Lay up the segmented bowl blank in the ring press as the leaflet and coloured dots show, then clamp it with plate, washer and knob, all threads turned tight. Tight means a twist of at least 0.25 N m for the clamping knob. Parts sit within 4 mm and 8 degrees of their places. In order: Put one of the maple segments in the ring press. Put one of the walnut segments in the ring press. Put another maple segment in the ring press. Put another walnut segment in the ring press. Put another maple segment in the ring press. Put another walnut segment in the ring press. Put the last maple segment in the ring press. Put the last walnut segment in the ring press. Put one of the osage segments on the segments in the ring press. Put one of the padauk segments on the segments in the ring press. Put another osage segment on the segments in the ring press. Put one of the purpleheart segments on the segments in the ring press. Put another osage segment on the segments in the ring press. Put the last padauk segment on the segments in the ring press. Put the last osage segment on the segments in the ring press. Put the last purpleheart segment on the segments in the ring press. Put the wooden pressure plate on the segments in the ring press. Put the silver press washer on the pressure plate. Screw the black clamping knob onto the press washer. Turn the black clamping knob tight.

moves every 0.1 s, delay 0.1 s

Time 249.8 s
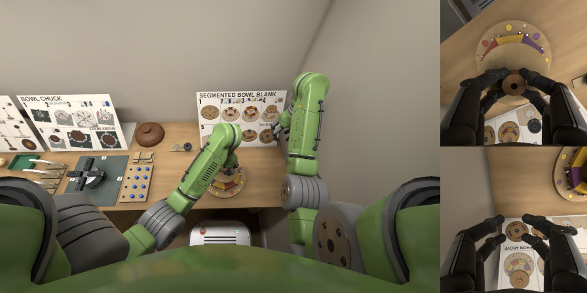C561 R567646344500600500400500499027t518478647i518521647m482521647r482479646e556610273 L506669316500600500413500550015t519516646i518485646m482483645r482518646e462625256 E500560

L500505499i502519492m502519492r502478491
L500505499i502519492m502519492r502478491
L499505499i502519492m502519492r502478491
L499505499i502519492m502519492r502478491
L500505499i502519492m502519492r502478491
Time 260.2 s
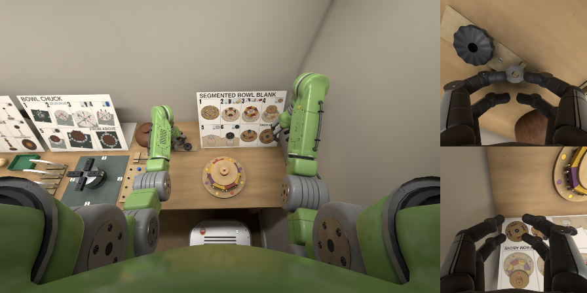C561 R567647344500600500400500499027t518478647i518521647m482521647r482479646e556611273 L439696362498600503419500442023t518521631i518482630m482488628r482512628e448630283 E500560

L500491499
L502480498
L508470494500501500500
L522466485
L536468475500501501500
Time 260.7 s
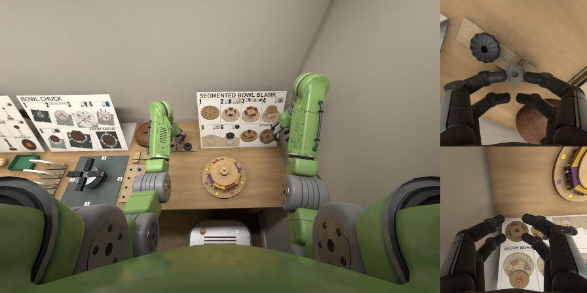C561 R568647344500600499400500499027t518478647i518521647m482521647r482479646e556610272 L446684357498600503418500442023t518521631i518482631m482488628r482512628e450629280 E500560

L546476469500502500500
L550483467500503500500
L551487466499503500500
L550488466
L551489466499502499500
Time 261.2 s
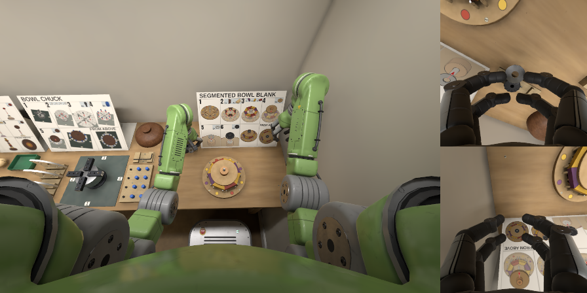C561 R567647344500600500400500499027t518478647i518521647m482521647r482479646e556611273 L469676343497600504416499446023t518521631i518482631m482488628r482512628e457631266 E500560

L551489466499503499500
L551488466499503499500
L550488466
L546491469499502500500
L540494473
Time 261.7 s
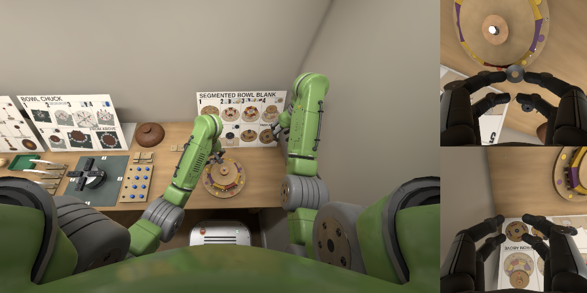C561 R567647344500600500400500499027t518478647i518521647m482521647r482479646e556611273 L497670325497600504414499450023t518521631i518482631m482488628r482512628e461630259 E500560

Re500501501 L529500480e505497496
L518504487
L508504493
hold
hold
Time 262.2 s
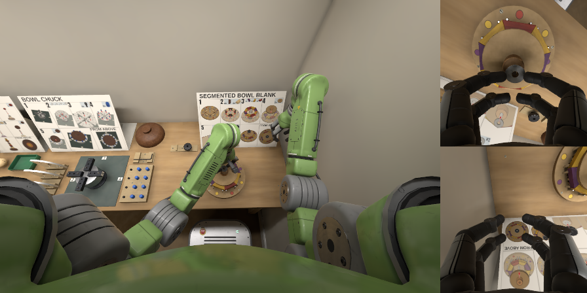C561 R567647344500600500400500499027t518478647i518521647m482521647r482479646e556611273 L504671320497600503414499450023t518521631i518482631m482488628r482512628e463630258 E500560

hold
L500502500500500498500
L500503501
L500504501
L499503500500500499500
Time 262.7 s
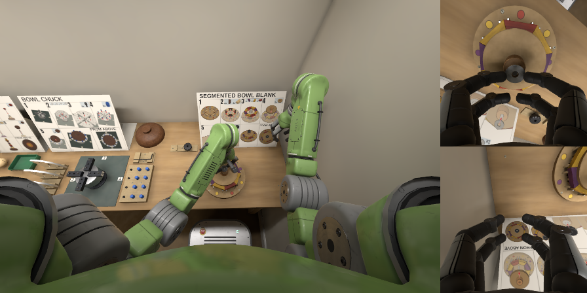C561 R567647344500600500400500499027t518478647i518521647m482521647r482479646e556611273 L504672321499600503414500450023t518521631i518482631m482488628r482512628e463631258 E500560

L499504499
L499505499
L500508499
L500510499
L499509499
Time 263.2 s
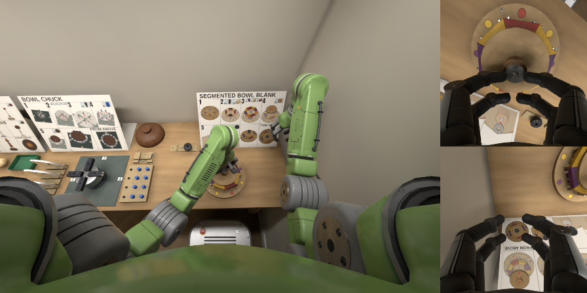C561 R567647344500600500400500499027t518478647i518521647m482521647r482479646e556611273 L504677321500600503414501450023t518521631i518482631m482488628r482512628e462633257 E500560

L499505499
hold
hold
Lt500497499i500505498
Lt500499500i500502500
Lt500501500i500499500m500499500r500501500
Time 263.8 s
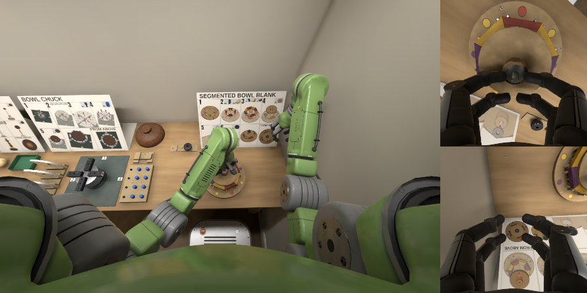C561 R567647344500600500400500499027t518478647i518521647m482521647r482479646e556611273 L504678321500600503414501450023t518521631i518482631m482488628r482512628e462634257 E500560

Lt500502500i500498500m500498500r500502500
Lt500503500i500497500m500497500r500503500
Lt500503500i500497500m500497500r500503500
Lt500504500i500497500m500497500r500503500
hold
hold
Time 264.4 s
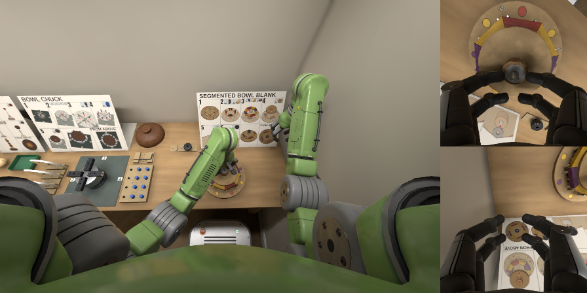C561 R567647344500600500400500499027t518478647i518521647m482521647r482479646e556611273 L504678321500600503414501450030t518525630i518479631m482484628r482516628e462634257 E500560

Lt500499500m500498500r500502500
Lt500497500m500496501r500504501
L500496499m500495502r500505502
L500491499t500498500
L499486499t500499500
L499484499t500499500
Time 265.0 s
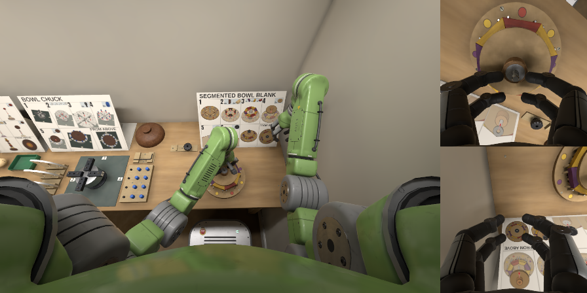C561 R567647344500600500400500499027t518478647i518521647m482521647r482479646e556611273 L504674321500600503414501450029t518523630i518478631m482479630r482521630e462633257 E500560

L499489499
Lt500499500
L500499499r500501500
hold
Lm500499500
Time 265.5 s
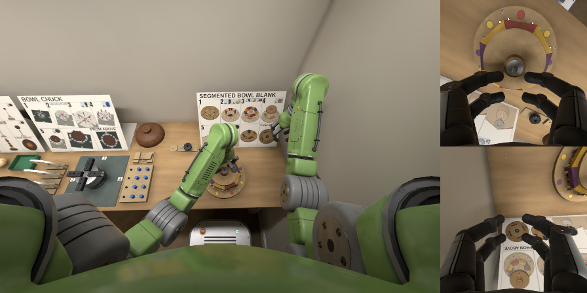C561 R567647344500600500400500499027t518478647i518521647m482521647r482479646e556611273 L504672321500600503414501450028t518522630i518478631m482479630r482522630e463631258 E500560

Lt500506506i500494506m500493506r500506506
Lt500518514i500478515m500478515r500522515
Lt500538517i500460517m500460517r500540517
Lt500540511i500456509m500455510r500545510
Lt500529503
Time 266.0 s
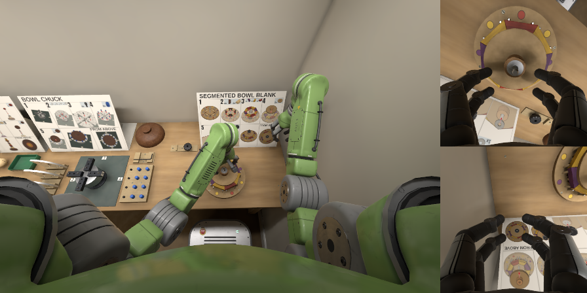C561 R567647344500600500400500499027t518478647i518521647m482521647r482479646e556611273 L504672321500600503414501450098t518556648i518442649m482442648r482558648e463631258 E500560

Lt500518498i500484498m500484498
Li500494499
hold
L498500500500501500500t500496500i500503500m500502500r500498500
L495500502500502500500t500487500i500509500m500508500r500492500
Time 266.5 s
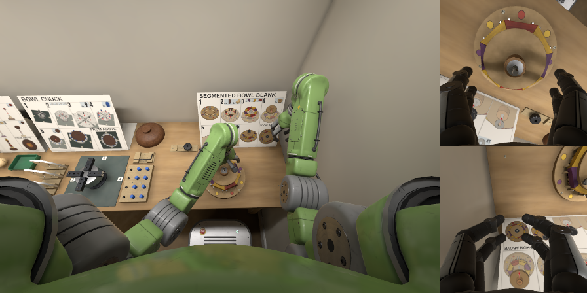C561 R567647344500600500400500499027t518478647i518521647m482521647r482479646e556611273 L504672321500600503413501451126t518571647i518428647m482428647r482572647e463631258 E500560

L492501505500503500500t500487500i500512500m500512500r500489500
L487502509500505500500t500490500i500511500m500511500r500490500
L482502512500508500500t500494500i500511500m500511500r500490500
L479502515500510500500t500496500i500511500m500511500r500490500
L479503516500512500500t500496500i500511500m500511500r500490500
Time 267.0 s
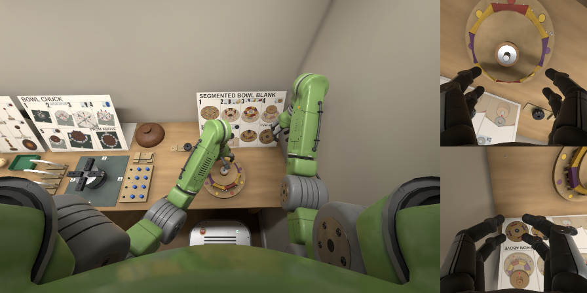C561 R567647344500600500400500499027t518478647i518521647m482521647r482479646e556611273 L497673326500600502408501461097t518557647i518444647m482444647r482557647e461631260 E500560

L479503515500513500500t500495500i500511500m500511500r500490500
L479502515500514500500t500493500i500511500m500511500r500490500
L480502514500514500500t500492500i500511500m500511500r500490500
L480503514500514501500t500492500i500512500m500511500r500490500
L480503514500515501500t500492500i500512500m500512500r500489500
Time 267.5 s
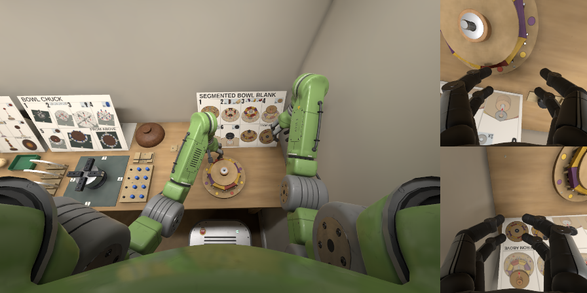C561 R567647344500600500400500499027t518478647i518521647m482521647r482479646e556611273 L485675335500600501401501488068t518546647i518462647m482461647r482541647e460630263 E500560

L480502514500515500500t500492500i500505500m500505500r500489500
L481502513500515500500t500492500i500505500m500505500r500495500
L481502514500515500500t500490500m500503500r500495500
L481502514500515501500t500498499i500506499m500506499r500495499
L481503514500514501500t500495499i500511498m500511498r500488498
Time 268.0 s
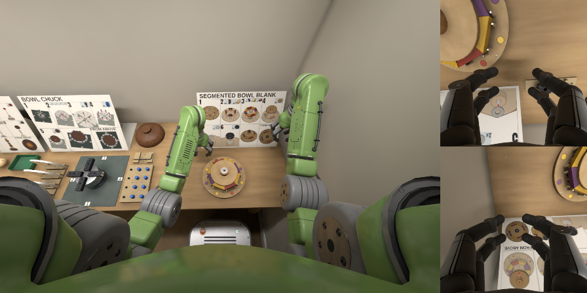C561 R567647344500600500400500499027t518478647i518521647m482521647r482479646e556611273 L475676343500600500401500516050t518536647i518470647m482469647r482531647e458628268 E500560

L481502514501514500500t500496500i500501500m500501500r500499500
L480503514501514500500t500496500i500502500m500502500r500497500
L479503515500514501500t500497501i500495501m500495501r500504501
L479504515500513501500t500499500r500503500
L479506515500512500500
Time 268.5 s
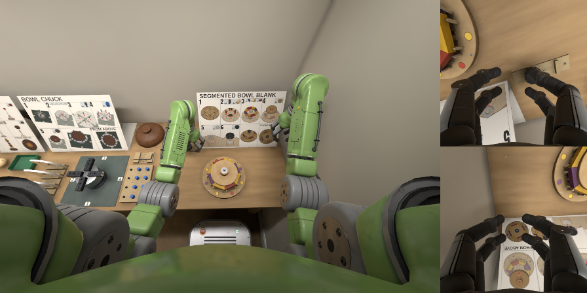C561 R567647344500600500400500499027t518478647i518521647m482521647r482479646e556611273 L465678351500600500407500538044t518531647i518471647m482470647r482529647e456626275 E500560

L480508515500511500500
L482510513501508500500
L486511510501505500500
L492511504
L497509501501501501500
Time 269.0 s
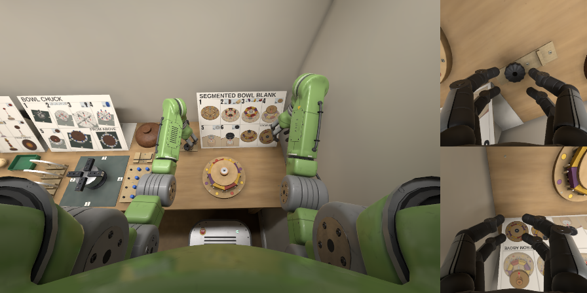C561 R568647344500600500400500499027t518478647i518521647m482521647r482479646e556611273 L457684357500600500413501550045t518531647i518469647m482469647r482531647e454626280 E500560

L499505499
hold
L500500499
hold
L500501499
L500508499
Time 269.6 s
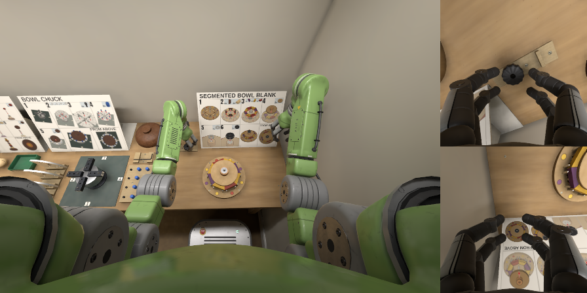C561 R567647344500600500400500499027t518478647i518521647m482521647r482479646e556611273 L457686357500600500413500550045t518531647i518469647m482469647r482531647e454627280 E500560

L500516499500499499500
L500517499
L500513499500500500500
L500507499
L500503499
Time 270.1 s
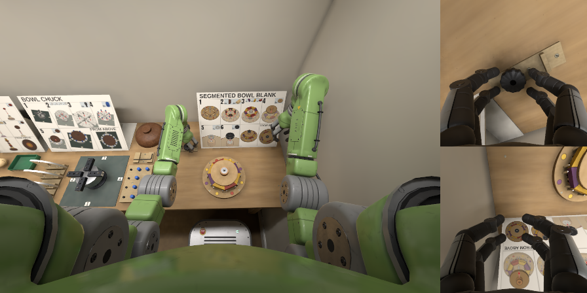C561 R567647344500600500400500499027t518478647i518521647m482521647r482479646e556611273 L457693357500600500413500550045t518531647i518469647m482469647r482531647e454628280 E500560

L500501499
hold
hold
Lt500497500i500503500m500503500r500497500
Lt500492500i500509500m500509500r500491500
Lt500488500i500512500m500512500r500488500
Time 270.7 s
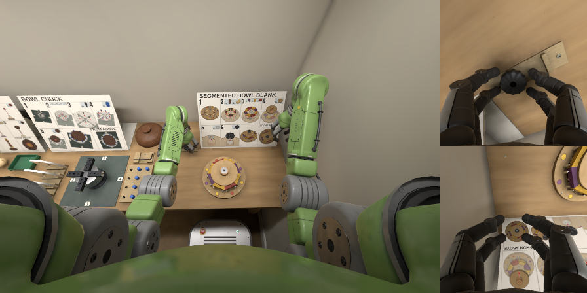C561 R567647344500600500400500499027t518478647i518521647m482521647r482479646e556611273 L457693357500600500413500550036t518526647i518474647m482474647r482527647e454629280 E500560

Lt500491500i500508500m500508500r500491500
Lt500495499i500508498m500508498r500492498
Lt500489496i500517494m500517494r500483494
Lt500483493i500527489m500526489r500475489
Lt500488495i500518493m500517493r500483493
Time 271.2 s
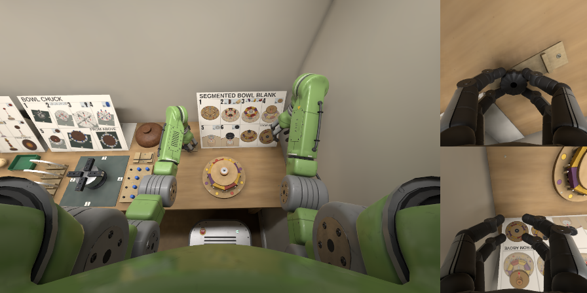C561 R567647344500600500400500499027t518478647i518521647m482521647r482479646e556611273 L457693357500600500413500550022t519519646i518481646m482482646r482519646e454629280 E500560

Lm500516494r500484494
Li500516494
hold
Lm500515494
hold
L500498499
L500488498
L502476497500498500500
L509467492500488500500
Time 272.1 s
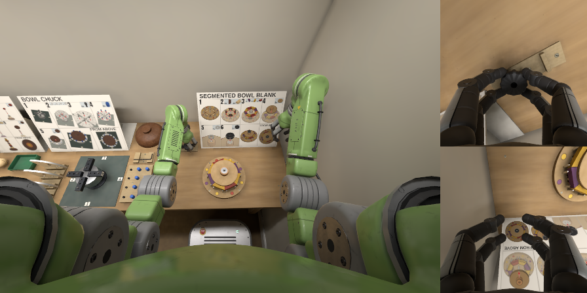C561 R567647344500600500400500499027t518478647i518521647m482521647r482479646e556611273 L458687356500600500412500547022t519519646i518481646m482481646r482520646e454628279 E500560

L517465485500477500500t499488496i500517493m500516494r500482493
L524470479500468500500t499486495i500520492m500519493r500480492
L527478476499462500500t499484494i500522490m500521491r500477490
L528485475499459500500t500483493i500524489m500523490r500476489
L527488476499458500500r500476490
